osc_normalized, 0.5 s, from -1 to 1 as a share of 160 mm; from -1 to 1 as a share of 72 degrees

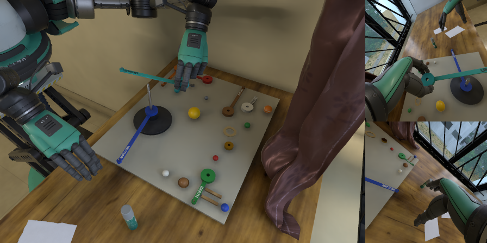R 462 -119 172, 0 0 -100, 100 0 0, 96, tips 15 -12 123, 21 106 124, 4 106 125, -13 107 122, -28 104 102. L 562 195 228, -15 -7 -99, -44 90 1, 36, tips 15 -21 124, 23 -71 125, 6 -73 125, -10 -43 56, -22 -41 51. Base. Camera 835 -269 641, -34 58 -74, 86 50 0

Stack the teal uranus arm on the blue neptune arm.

[0.000, 0.000, 0.000, 0.000, 0.000, 0.000, -1.00, 0.000, 0.000, 0.000, 0.000, 0.000, 0.000, 0.000, 0.000, 0.000, 0.000, 0.000, 0.000, 0.000, 0.000, 0.000, -0.481, -0.168, -0.043, -0.003, 0.002, -0.291, 0.56, 0.000, 0.000, 0.000, 0.000, 0.000, 0.000, 0.000, 0.000, 0.000, 0.000, 0.000, 0.000, 0.000, 0.000, 0.000, 0.000, 0.000, 0.000]
